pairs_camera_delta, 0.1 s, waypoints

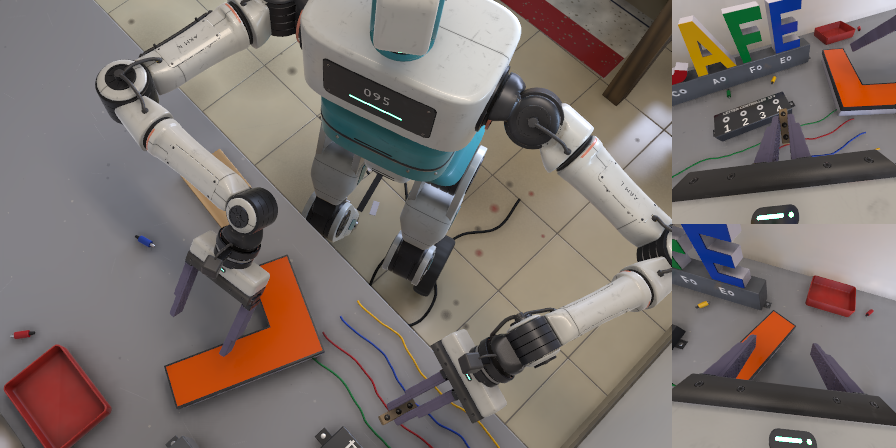R -229 177 1110, -40 76 51, -80 -56 22, 102. L 105 305 1058, -69 53 49, -44 -85 29, 15. Base. Camera 1222, 0 -36 -93

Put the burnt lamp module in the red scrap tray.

R: position x=-10 y=-6 z=+1 rotation rx=+0.1 ry=-1.5 rz=-4.3 | L: position x=+0 y=+0 z=+0 rotation rx=+0.0 ry=+0.1 rz=+0.0 grip=-15 | base forward=+0 left=+0 turn_left=+0.0
